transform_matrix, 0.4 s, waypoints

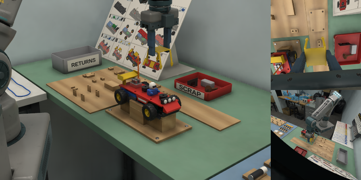R 324 -452 147, 0 0 -100, 52 -85 0, 48. Base. Camera -752 -260 476, 92 -10 -39, -11 -99 -1
matrix: 0.854 0.520 -0.002 0.324 0.520 -0.854 0.000 -0.452 -0.002 -0.002 -1.000 0.147; gripper: 0.048
base: 0.000 0.000 0.000

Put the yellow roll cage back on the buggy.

matrix: 0.855 0.519 -0.006 0.192 0.519 -0.855 0.002 -0.426 -0.004 -0.004 -1.000 0.180; gripper: 0.038
